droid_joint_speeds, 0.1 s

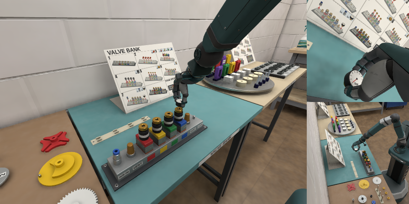R joints 49 18 121 5 0, 410 -381 80, 0 0 -100, 66 -75 0, 33, tips 15 22 124, 21 70 125, 4 70 125. Torso joints 582. Base. Camera 297 139 360, 36 -80 -47, -92 -40 -2

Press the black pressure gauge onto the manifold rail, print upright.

[0.15, -0.60, 0.61, -0.03, -0.05, 0.81, 0.000, 0.000, 0.000, 0.000, 0.000, 0.000, 0.000, 0.000, 0.000, 0.000, 0.000, 0.000, 0.00]
